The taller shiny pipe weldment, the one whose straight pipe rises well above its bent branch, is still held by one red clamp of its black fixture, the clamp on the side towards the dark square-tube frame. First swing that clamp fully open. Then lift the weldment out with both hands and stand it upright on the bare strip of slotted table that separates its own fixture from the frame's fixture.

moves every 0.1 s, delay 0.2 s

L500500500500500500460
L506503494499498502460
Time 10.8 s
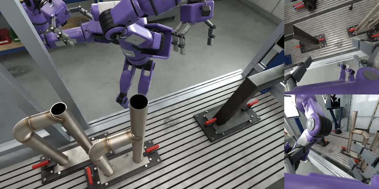C555 R444601402584527452446528421128e355656453 L561604378516591461406502467128e478592397

L516508485498494504460
L523517476498490506500e518503482
L522525469497487508500e513503487
L513531466496485509460e507509487
L503535467495485509460
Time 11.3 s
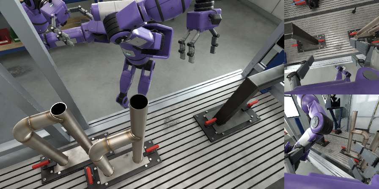C555 R445601401584527452446528421128e355656453 L568611368513591461411493455101e485592391

L494538468495485509474e497534475
L487541469495485509500e492540477
L482542470496485509500
L478541473496486509500
L475540475496487509500
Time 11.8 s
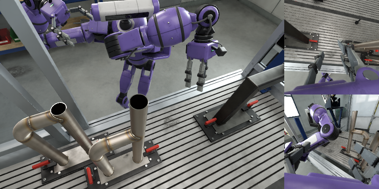C555 R445601401584527452445528421128e355656453 L565630353509590457428476435054e483605381

L473541476496487509500
L472541477496487509500
L472540477496487509500
L471539478496486509500e477545507
L471539479496486509500e484559503
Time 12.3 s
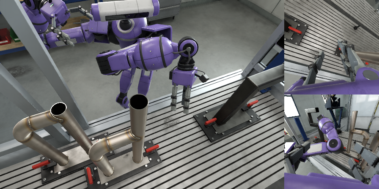C555 R445601401584527452445528421128e355656453 L551652339505588453453461421054e472626380

L471540479496486509500e490569503
L472540478496486510500e492566508
L473538479496486511500e493558513
L475536481496485511500e494549516
L479533482496485510500e495545517
